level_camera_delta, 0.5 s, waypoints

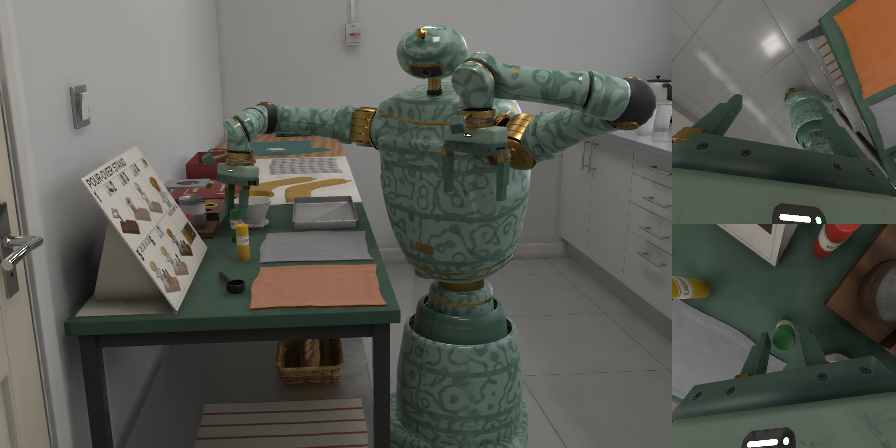R -265 413 1710, -9 99 -12, -75 1 66, 40. L 256 277 1286, 0 100 0, -69 0 73, 110. Base. Camera 492, -1 25 97, 100 2 0

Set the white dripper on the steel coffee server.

R550444478515480516500 L500500500 B500499500
